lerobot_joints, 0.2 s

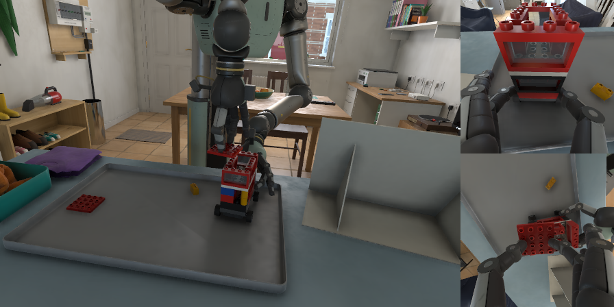R joints 105 54 -117 109 -73 4 18, 488 -312 197, 0 0 -100, -58 81 0, 35, tips 0 -27 145, 23 81 144, 0 27 147, -23 82 143. L joints 16 9 -76 88 19 -27 107, 452 -221 48, 62 -65 -44, -74 -66 -7, 58, tips 0 40 145, 23 -77 145, 0 -36 147, -23 -78 145. Torso joints 788. Base. Camera 984 -638 410, -76 52 -38, 54 84 6
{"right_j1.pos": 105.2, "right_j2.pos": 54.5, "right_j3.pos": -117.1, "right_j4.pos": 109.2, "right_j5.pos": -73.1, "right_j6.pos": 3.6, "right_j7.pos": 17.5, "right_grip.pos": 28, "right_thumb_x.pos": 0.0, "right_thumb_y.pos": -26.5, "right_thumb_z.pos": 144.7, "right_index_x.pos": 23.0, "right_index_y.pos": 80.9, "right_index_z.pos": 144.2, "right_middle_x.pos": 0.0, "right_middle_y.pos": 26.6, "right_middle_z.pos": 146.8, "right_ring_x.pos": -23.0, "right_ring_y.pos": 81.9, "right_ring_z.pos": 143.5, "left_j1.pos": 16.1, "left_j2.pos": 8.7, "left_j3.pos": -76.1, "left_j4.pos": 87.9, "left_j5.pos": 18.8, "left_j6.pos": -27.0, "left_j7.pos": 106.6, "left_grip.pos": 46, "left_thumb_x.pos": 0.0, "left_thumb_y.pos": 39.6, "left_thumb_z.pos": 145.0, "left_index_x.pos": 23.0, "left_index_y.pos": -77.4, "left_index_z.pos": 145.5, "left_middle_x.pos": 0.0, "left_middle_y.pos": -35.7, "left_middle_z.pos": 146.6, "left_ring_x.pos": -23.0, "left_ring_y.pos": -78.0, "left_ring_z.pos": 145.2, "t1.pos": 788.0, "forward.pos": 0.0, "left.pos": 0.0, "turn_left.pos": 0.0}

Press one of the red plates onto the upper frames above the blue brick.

{"right_j1.pos": 103.2, "right_j2.pos": 50.0, "right_j3.pos": -116.6, "right_j4.pos": 104.8, "right_j5.pos": -71.6, "right_j6.pos": 3.9, "right_j7.pos": 11.6, "right_grip.pos": 16, "right_thumb_x.pos": 0.0, "right_thumb_y.pos": -19.5, "right_thumb_z.pos": 143.0, "right_index_x.pos": 23.0, "right_index_y.pos": 82.0, "right_index_z.pos": 143.2, "right_middle_x.pos": 0.0, "right_middle_y.pos": 15.9, "right_middle_z.pos": 143.8, "right_ring_x.pos": -23.0, "right_ring_y.pos": 81.6, "right_ring_z.pos": 143.7, "left_j1.pos": 16.1, "left_j2.pos": 8.6, "left_j3.pos": -76.2, "left_j4.pos": 87.7, "left_j5.pos": 18.9, "left_j6.pos": -26.8, "left_j7.pos": 106.6, "left_grip.pos": 34, "left_thumb_x.pos": 0.0, "left_thumb_y.pos": 20.9, "left_thumb_z.pos": 141.4, "left_index_x.pos": 23.0, "left_index_y.pos": -78.1, "left_index_z.pos": 144.9, "left_middle_x.pos": 0.0, "left_middle_y.pos": -7.2, "left_middle_z.pos": 138.8, "left_ring_x.pos": -23.0, "left_ring_y.pos": -78.2, "left_ring_z.pos": 144.9, "t1.pos": 788.9, "forward.pos": -0.2, "left.pos": 0.1, "turn_left.pos": 0.0}
